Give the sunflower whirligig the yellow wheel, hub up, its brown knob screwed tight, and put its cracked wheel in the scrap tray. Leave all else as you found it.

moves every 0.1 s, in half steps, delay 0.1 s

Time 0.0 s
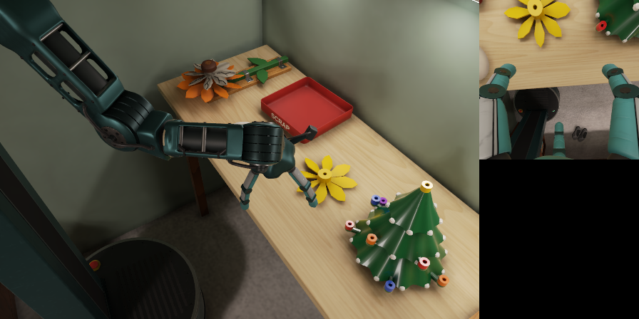C547 R515663384514599507492508401148t500416653i573542653m427542653e444612385

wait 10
R500494500
R500480500e500482500
R500464500e500464500
R500454500e500456500
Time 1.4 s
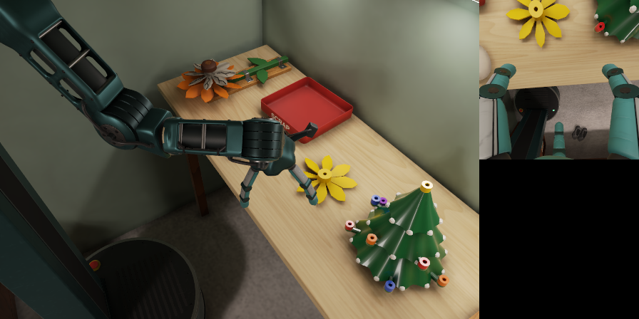C547 R515659384514599507492508401148t500416653i573542653m427542653e444609385

R498450500e500458500
R500454500e500458500
R500464500e500458500
R500476500e500462500
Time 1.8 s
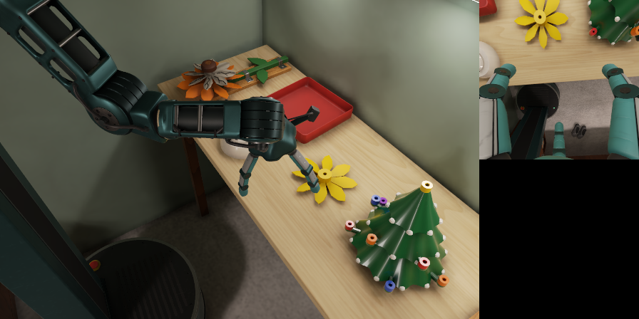C547 R515650384514599507492508401148t500416653i573542653m427542653e444602385

hold
hold
hold
hold
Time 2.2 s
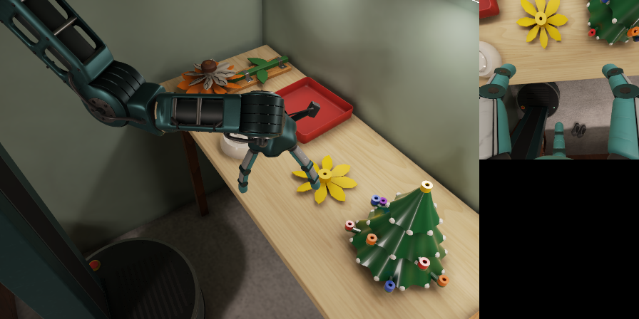C547 R515648384514599507492508401148t500416653i573542653m427542653e444597385

hold
R500500518499500498500t500504500i496498500m504498500
R496500540498500493500t500510500i492495500m508495500
R490502567497500489500t500512500i490494500m510494500
R484502589498498485500t500510500i491495500m509495500
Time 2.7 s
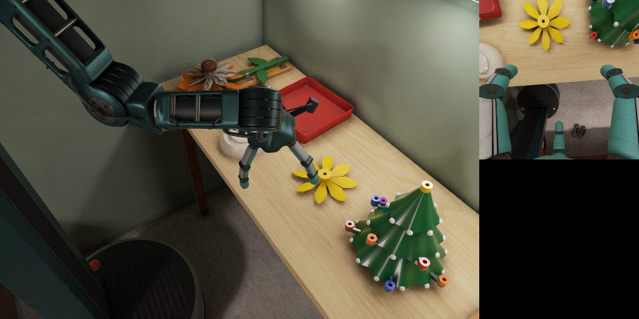C547 R515648389517598506492507401137t500423653i567539653m433539653e439600390

R479502600498498481500t500507500i491495500m509495500
R473502602501498480500t500505500i491495500m509495500
R467504601505496481500t500505500i491495500m509495500
R463504598507496481500t500506500i491495500m509495500
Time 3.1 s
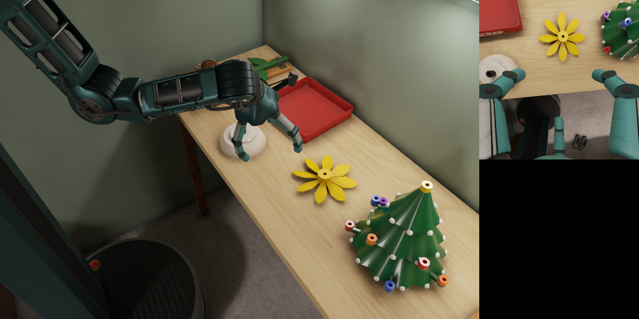C547 R511649409528596505494506400116t500432653i557533653m443533653e429606397

R460504597510496484500t500507500i490494500m510494500
R456504596512494486500t500508500i490494500m510494500
R450504593513494491500t500508500i490494500m510494500
R444502591513494497500t500508500i491495500m509495500
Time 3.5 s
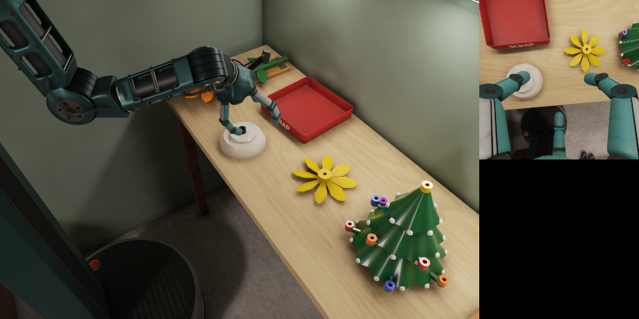C547 R502649433540591512500514401091t500441653i544526653m456526653e412610403

R442502587512494501500t500508500i496497500m504497500
R440504584512494503500t500508500i496498500m504498500
R435504581511492507500t500510500
R429502579511492507500t500508499i487492497m513492497
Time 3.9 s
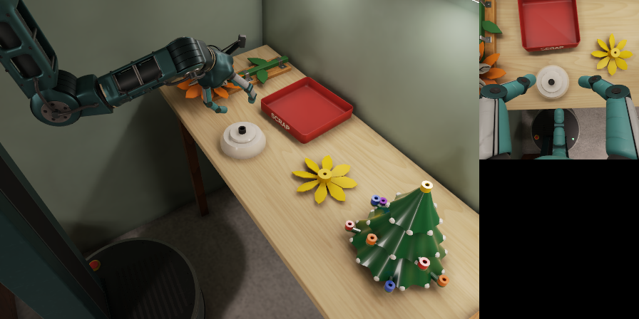C547 R491650450540589520503521402076t500450653i538522653m462522653e405611403

R426504574511494507500t500502500i499500500m501500500
R423504570510494509500t500505499i496498499m504498499
R420502567508492510500t500501500i506503501m494503501
R416502564505492512500
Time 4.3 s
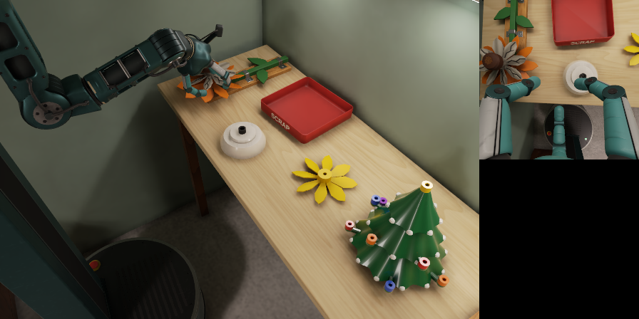C547 R474651467533590529506528404063t500457652i533519652m467519652e399611401

R413502559505494512500
R411504552505494512500
R408504549505494512500
R405502544505494512500
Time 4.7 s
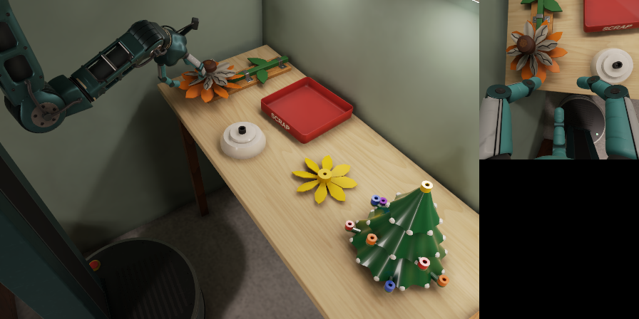C547 R455651481525591533508532406067t500458652i536521653m464521653e396611398

R402504538505494512500
R404504532505494512500
R405502526505494512500
R411502519506494510500
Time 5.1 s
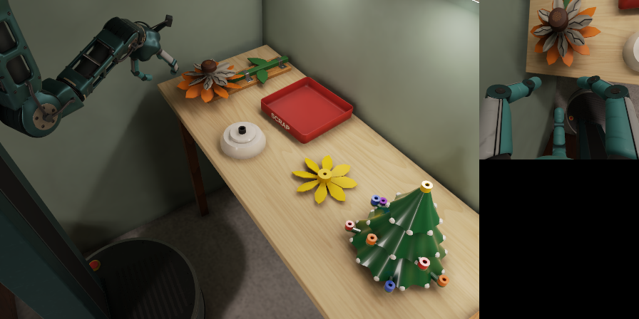C547 R431652491514591538510537407067t500458652i537521653m464521653e396611393

R433502512506496508500
R455502507504498507500
R479500503501498504500
hold
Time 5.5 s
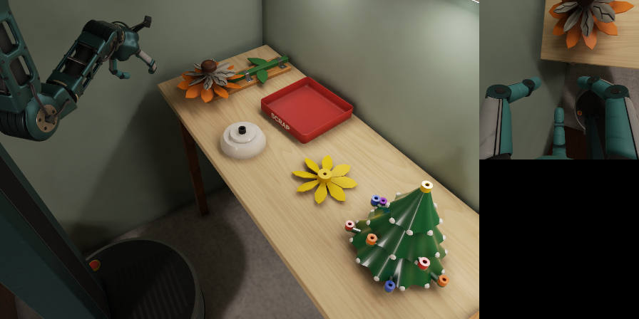C547 R419653493509591541510540409067t500458652i537521653m463521653e396610390

R500500500
hold
R500500500 B501500500
B507500496
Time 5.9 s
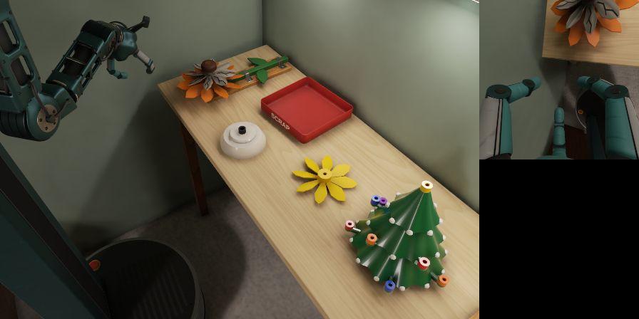C547 R418653493508591541510540409067t500458652i537521653m463521653e396610390

B520500488
B534499480
B546499473
B554499469
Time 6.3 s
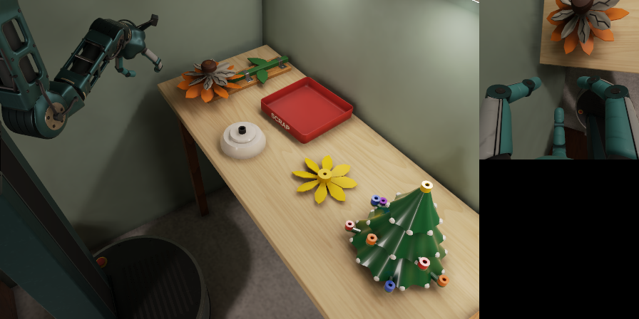C547 R430652495511591541506540409067t500458652i537521653m463521653e408610395

B559498466
B560498465
R499498498 B557498468
B550499472
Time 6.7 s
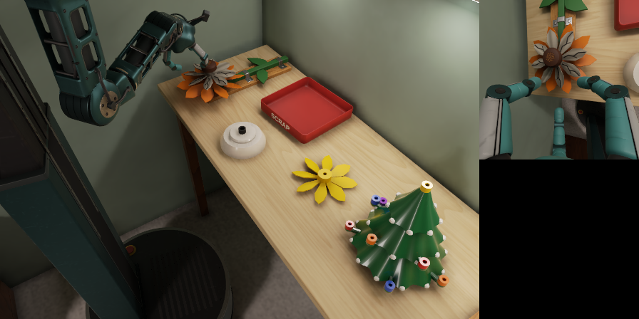C547 R462653500514591539498540408067t500458652i537521653m463521653e426610400

B541499477
B529499484
R494498499 B515500492
hold
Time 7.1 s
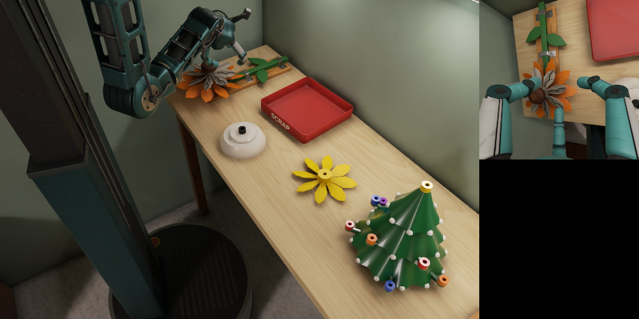C547 R488653501516591538491540409067t500458652i537521653m463521653e445610405

hold
hold
hold
hold
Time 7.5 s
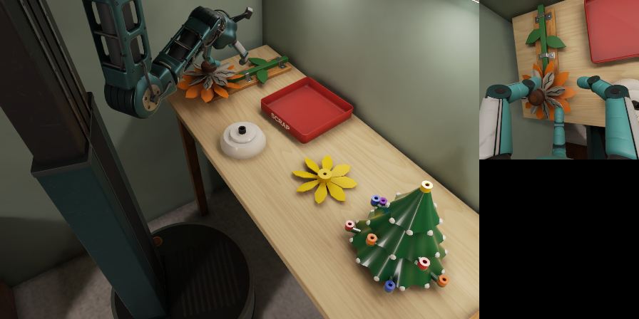C547 R486652500517591538491540409067t500458652i537521653m463521653e445610404

hold
hold
hold
R496500501i499500500m501500500
